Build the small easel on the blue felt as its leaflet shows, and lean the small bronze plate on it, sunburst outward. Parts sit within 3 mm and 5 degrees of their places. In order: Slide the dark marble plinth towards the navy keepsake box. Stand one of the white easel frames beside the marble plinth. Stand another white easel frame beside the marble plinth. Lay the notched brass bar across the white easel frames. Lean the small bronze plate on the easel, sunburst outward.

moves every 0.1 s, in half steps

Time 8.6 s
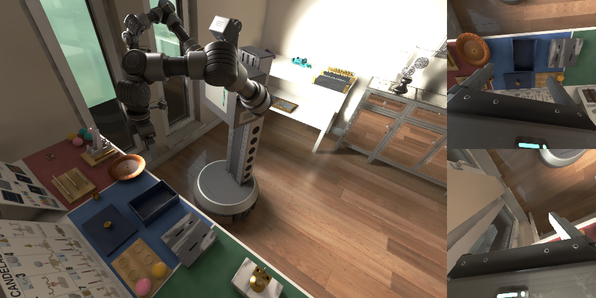C543 R375641569500600500557500418110e417560614 L439630387500600500557500418110e501557401

L500500500500500500480
L507506493
L518514482
L536530463502506502500
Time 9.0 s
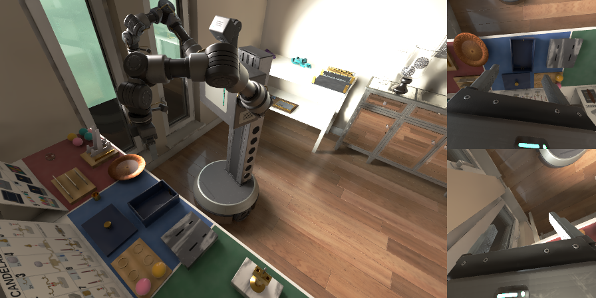C543 R374641570500600500557500418110e417560614 L441632385500600500557500418090e503557399

L552544445502516504500
L566558429505530509500
L575570420508544513500
L579580420508556517500e604566410
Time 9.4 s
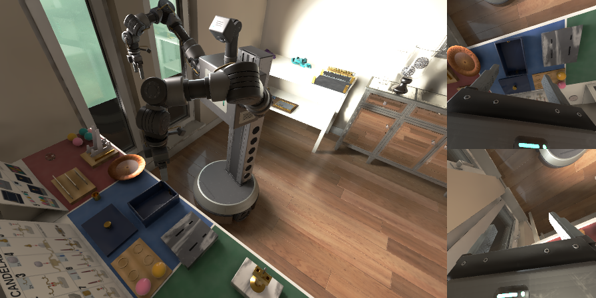C543 R374641569500600500557500418110e417560614 L454644371494600505536507407090e517563385

L577586424504560520500e602582415
L575590426502562520500e599592423
L574596430498562518500e591596436
L574596430496562517500e581592452
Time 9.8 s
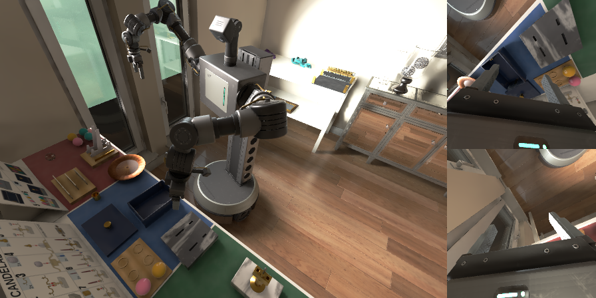C543 R375641569500600500557500418110e417560614 L469663357484598511492510401090e537581370

L574592430496562515500e568584465
L575584422496562513500e553576475
L578578414494562513500e538568481
L577564404493556511500e517552488
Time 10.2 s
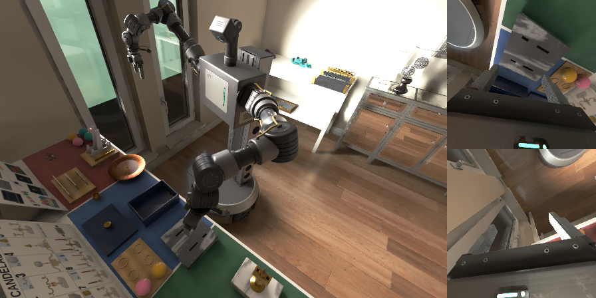C543 R375641569500600500557500418110e417560614 L485679341481597516451504413090e548597364

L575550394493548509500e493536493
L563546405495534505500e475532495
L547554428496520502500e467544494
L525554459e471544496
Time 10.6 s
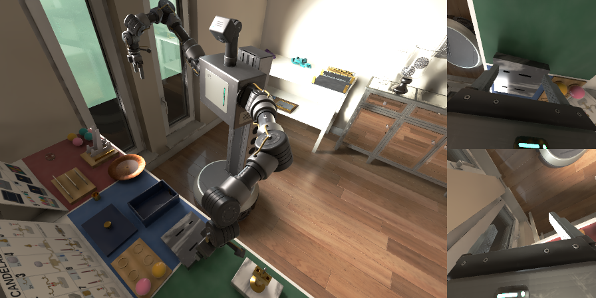C543 R375641569500600500557500418110e417560614 L496688325481597517434500425090e544605363

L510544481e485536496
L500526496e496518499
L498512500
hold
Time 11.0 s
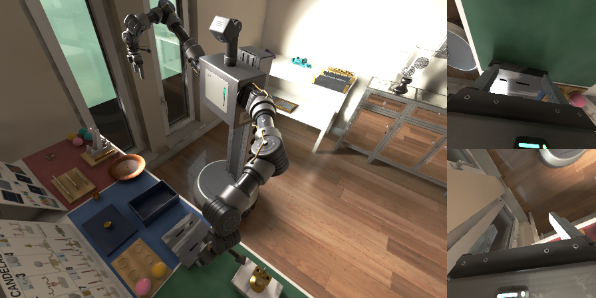C543 R375641569500600500557500418110e417560614 L497695322481597517434500425090e542610362

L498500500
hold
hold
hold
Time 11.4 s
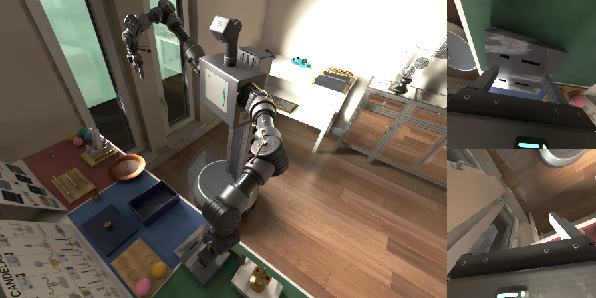C543 R375641569500600500557500418110e417560614 L497695322481597517434500425090e542610362

hold
L506500497495500495500
L511502491488500487500
L518504486481500480500
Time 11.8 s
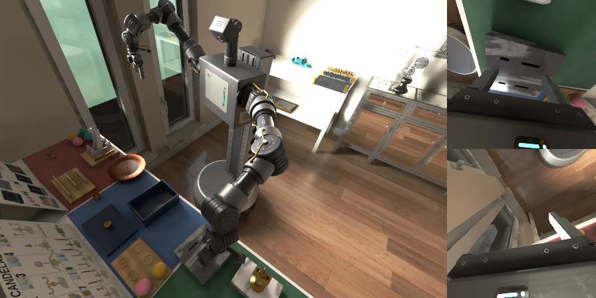C543 R375641569500600500557500418110e417560614 L499695321486598512434500425090e542609362

L520504483479500476500
L518502486481500478500
L511500489486500486500
L507500493493500491500
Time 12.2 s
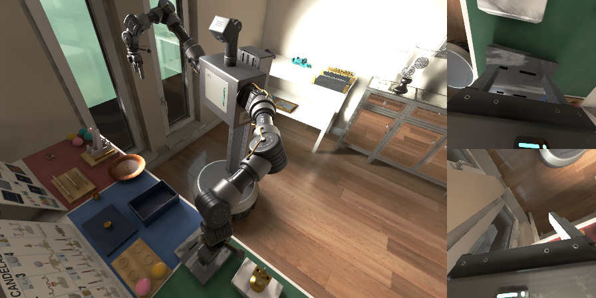C543 R374641569500600500557500418110e417560614 L502696319499600501434500425090e541607363

hold
hold
hold
hold
L509500489493500493500
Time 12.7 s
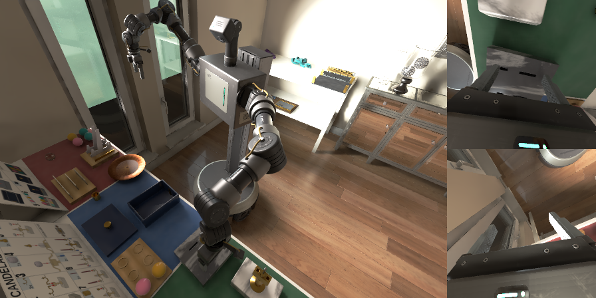C543 R375641569500600500557500418110e417560614 L502696318500600500434500425090e540607363

L521500477486502486500
L534500464479502478500
L541500457474502473500
L535498461477502477500
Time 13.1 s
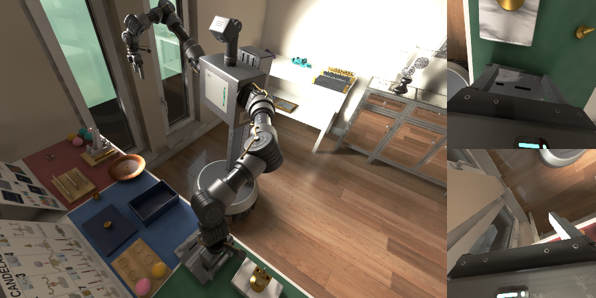C543 R375641569500600500557500418110e417560614 L509696311516598486433500426090e537607363

L523498473484500482500
L512500484491500491500
L505500493
hold
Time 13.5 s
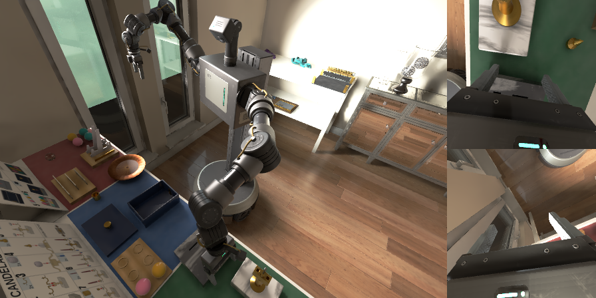C543 R374641569500600500557500418110e417560614 L511696308521596480433500426090e535607363

hold
L500500500500500498500
hold
hold
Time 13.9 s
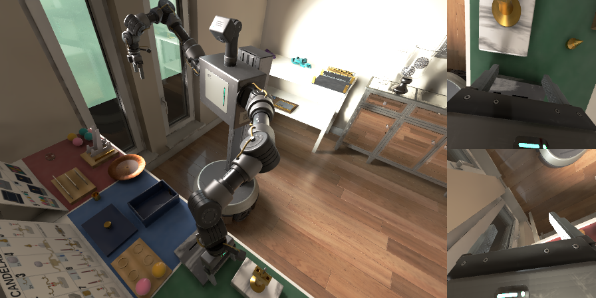C543 R374641569500600500557500418110e417560614 L511696308522596480433500426090e534607363

hold
hold
L500510500
L500520500
L498530500
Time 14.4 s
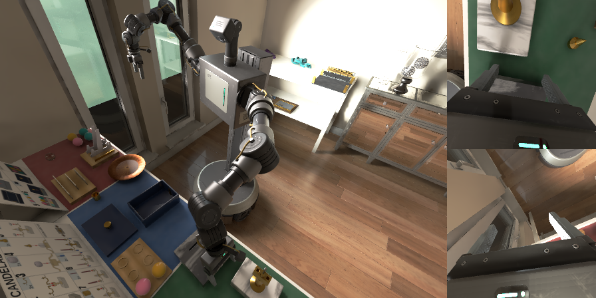C543 R375641569500600500557500418110e417560614 L511698308522596480433500426090e534608363

L498532500
L500534500
L500532502
L491526507
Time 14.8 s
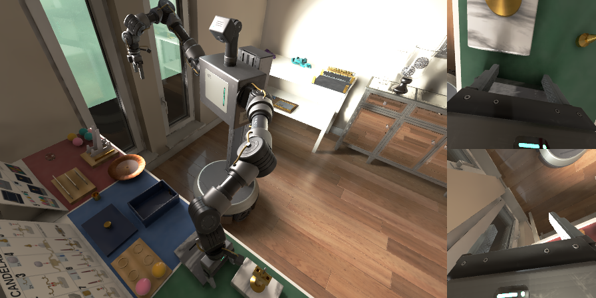C543 R375641569500600500557500418110e417560614 L511705308522596480433500426090e532612363

L482518516
L466508531
L453502544500500502500
L437504558
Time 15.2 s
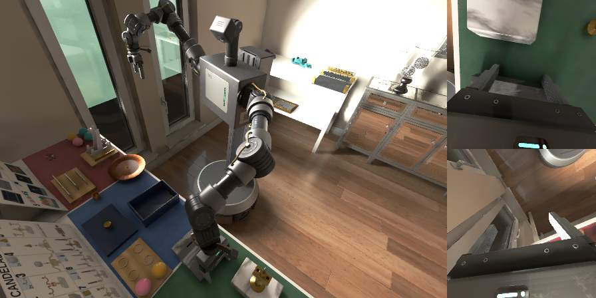C543 R375640569500600500557500418110e417560614 L507706313522595480433500426090e531613363

R497502504 L431504559
L429504559
L431504557
L433504557
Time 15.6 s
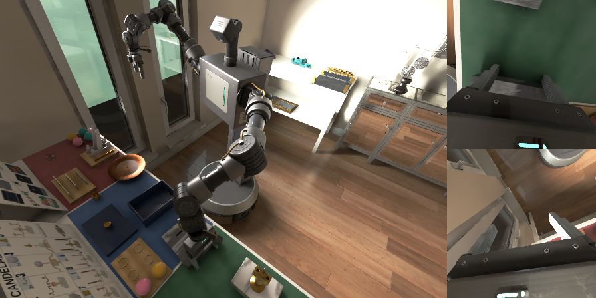C543 R375640570500600500557500418110e417560614 L494706324522595480433500426090e526612365

L437504556
R498502498 L442504554e463498511
L451504546e467498510
L460504535e473494509
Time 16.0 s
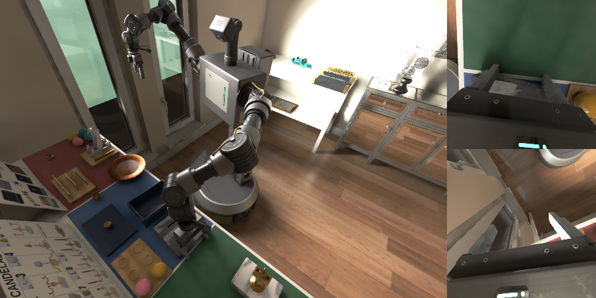C543 R375641569500600500557500418110e417560614 L485706332522595480433500426090e519612366

L473502524e483498506
L489500507
L501498496
L505498493
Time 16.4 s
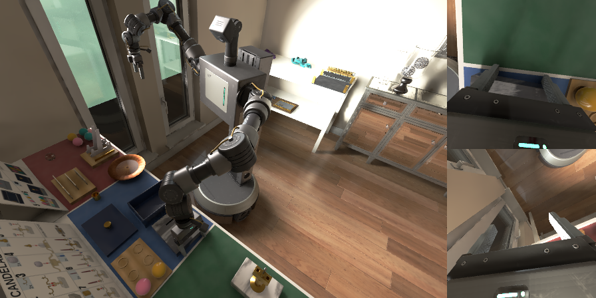C543 R375641570500600500557500418110e417560614 L483706333521596480433500426090e517612367

hold
hold
R500500498 L504498500
hold
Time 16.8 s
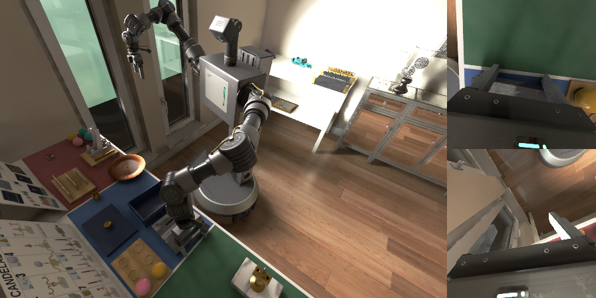C543 R375641570500600500557500418110e417560614 L483706333521596480433500426090e518611367

hold
R510496515500502500460e517494508 L500482500
R520492532500504500460e534484518 L498458500
R535486554498512498460e558478529 L498424502
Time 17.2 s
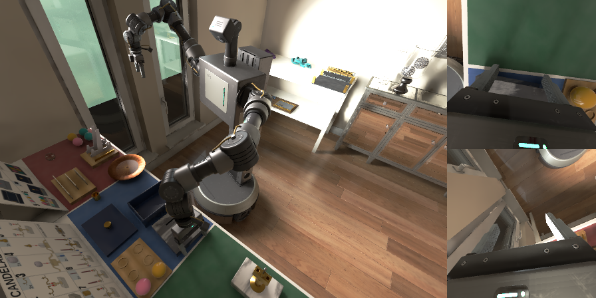C543 R377640573500600500556500417090e420559616 L484701333521596480433500426090e519609367

R547482573498520496460e573474537 L500400504502500502500e513428506
R558480591498530496460e589482549 L501376510507500509500e530404510
R563478599499534494460e591492553 L504364516514500514500e548400510
R560480591499530494472e588490539 L507360523521500522500e564406512
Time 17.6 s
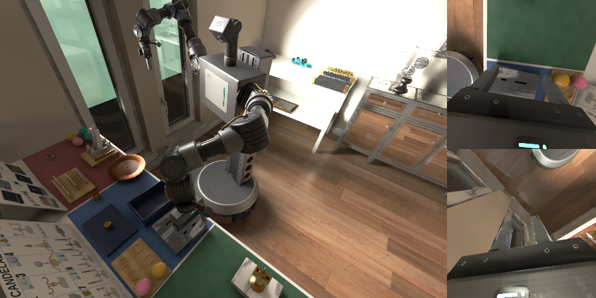C543 R386636588502600498540497409040e437555625 L484679335516597484433499426090e525592368

R550482574500522496500e573484521 L510366531523500523500e570420513
R535486550500514498500e552486512 L513388541521500522500e570430515
R520492530 L520416546516500516500e566448514
R508498515 L519450542511500509500e552468510
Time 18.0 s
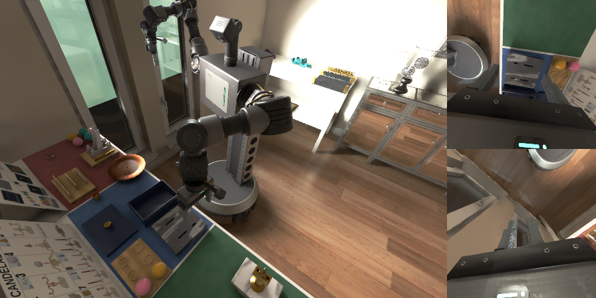C543 R394634600504600496530495405026e448554629 L487655343500600498433499426090e540578371

L514478534
L508496517
R500500498 L503500506
hold
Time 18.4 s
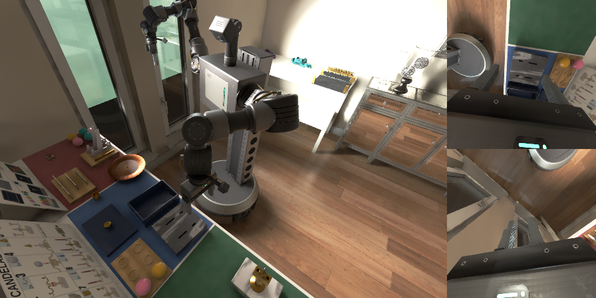C543 R394634600504600496530495405026e449554629 L489653347500600500433500426090e544576371

hold
hold
B500500502
B500500506
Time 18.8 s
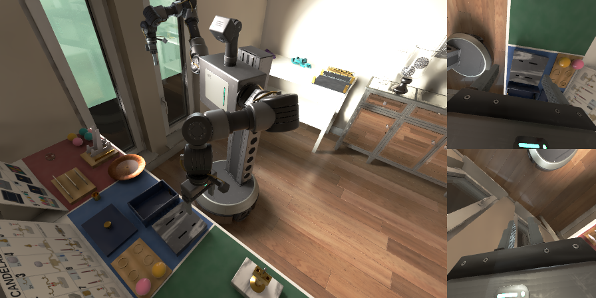C543 R394634600504600496530495405026e449554629 L489653347500600500433500426090e544576371

B500500514
B500500522
L502502500 B500500529
R500500498 L504502500 B500500535
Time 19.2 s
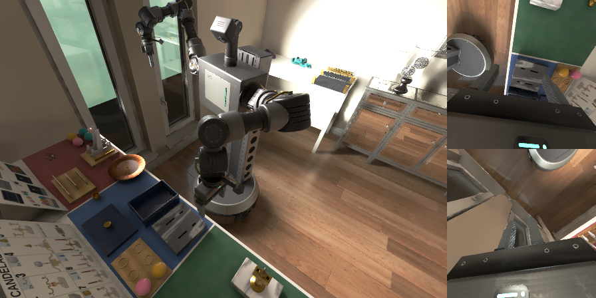C543 R389634591504600497537495407026e443554625 L501654345500600500438500422090e552576373

B500500542
R500500498 B500500548
B500500555
L502500498 B500500561
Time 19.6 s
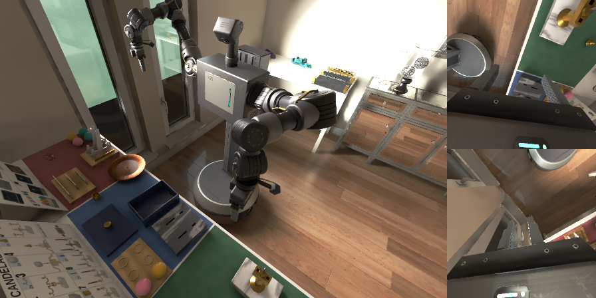C543 R380634570505600497550495414026e429554612 L527654343500600500450500413090e573577378

B500500566
R500498498 L502500500500498500500 B500500571
B500500575
B500500577
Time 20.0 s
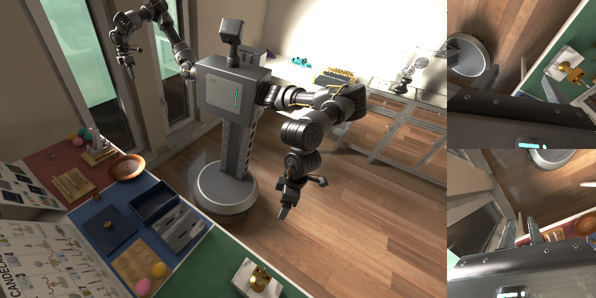C543 R372634538505600499567495426026e412553590 L565654347500600500470500405090e601577391

B500500581
L502498502 B500500584
B500500585
B500500586
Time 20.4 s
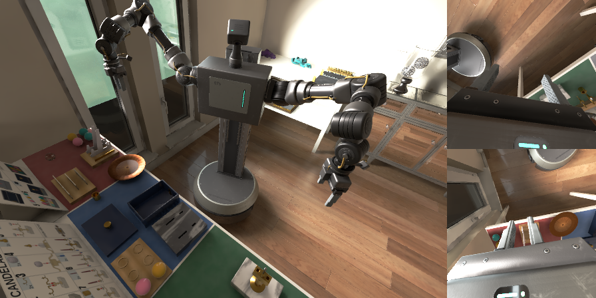C543 R373634500505600500583495445026e398553561 L606653363500600500495500400090e630577413

B500500587
R500500500 L500500500 B500500587
B500500586
B500500585
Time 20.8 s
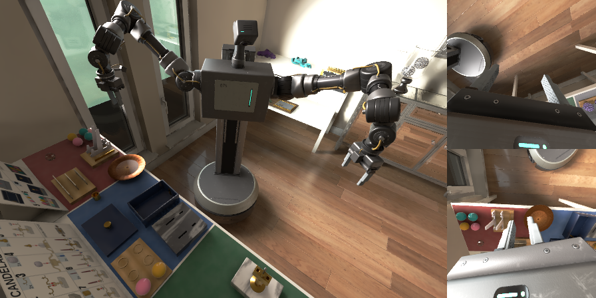C543 R383634463505600501594495467026e392553528 L643653388500600500520500402090e654577443

B500500584
B500500579
B500500577
B500500572
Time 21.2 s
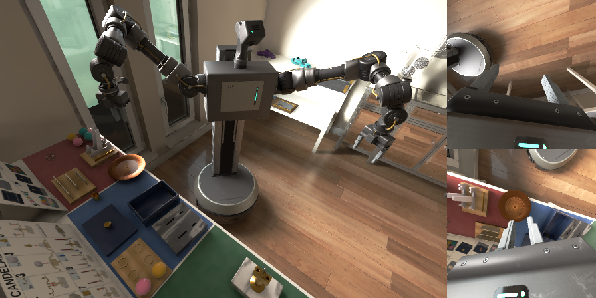C543 R400634431505600502599496490026e394553496 L670653419500600500542500409090e668577476

B500500569
B500500564
R498500502 B500500560
L498500498 B500500553
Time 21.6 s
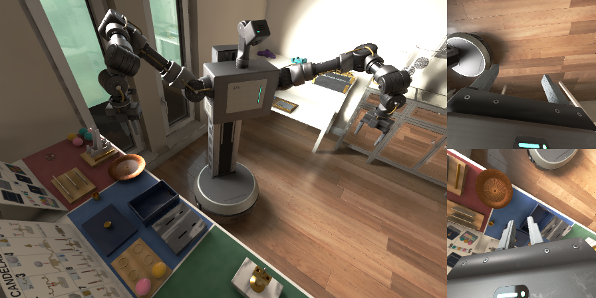C543 R418634410504600503600496509026e401553472 L687654448500600500558500419090e674577504

B500500547
B500500539
B500500533
B500500527
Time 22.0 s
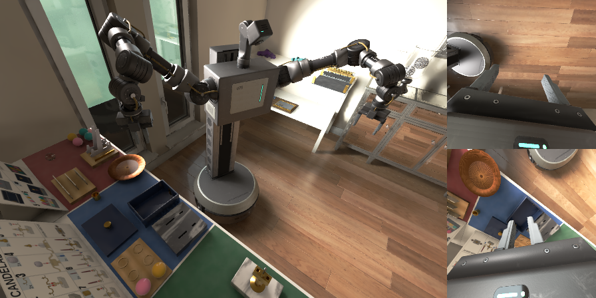C543 R431634399504600504598496520026e408553457 L693653466500600500567500426090e675577522

R498500502 L500500498 B500500519
B500500511
L498498498500502500500
L498498498
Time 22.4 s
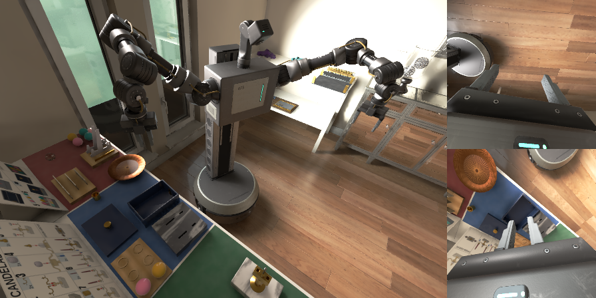C543 R435634396504600504597496523026e410554453 L695653471500600500568500427090e675577528

R498500500
hold
hold
R498502500
R484510498
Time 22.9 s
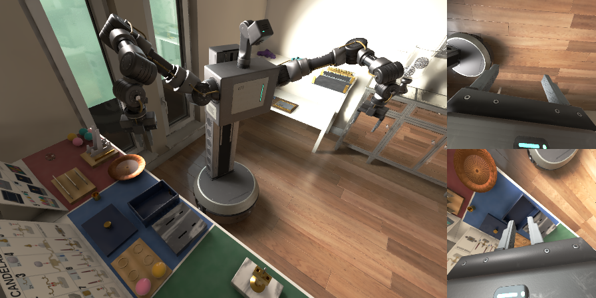C543 R434634397504600504597496522026e410554453 L695653470500600500568500427090e675577528

R465522496
R437538494502506500500
R414552493506512499500
R390556504508520497500
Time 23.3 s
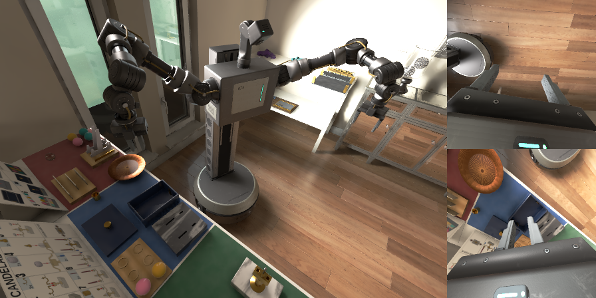C543 R423640395505600505598495519026e406558452 L695653470500600500568500427090e675577528

R378554521512530497500e484520502
R370546541514536496500e493506509
R372534554514538498500e495504509
R371526567512540499500e489512509
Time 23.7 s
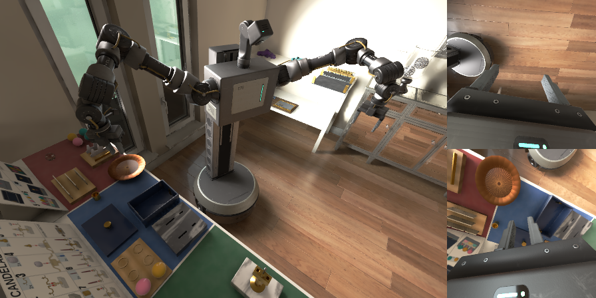C543 R398650402510599512599491496026e403561453 L695653470500600500568500427090e675576528

R374522570512540499500
R377520576510540501500
R377518580510540503500
R384514585509540505500
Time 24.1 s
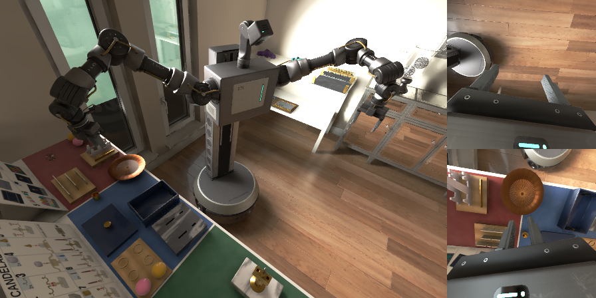C543 R373654416515598516594491468026e400566454 L695653470500600500568500427090e675577528

R387510593507540507500
R398504606507538507500
R412498618505536509500
R439492627503528508500
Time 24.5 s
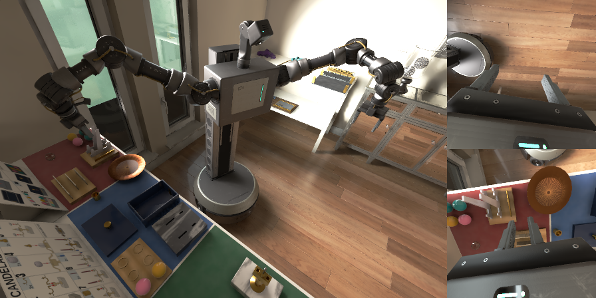C543 R353656436515597517583496444026e396571457 L695653470500600500568500427090e675577528

R460490632503518508500
R478508616
R489530586500504504500
R496540547
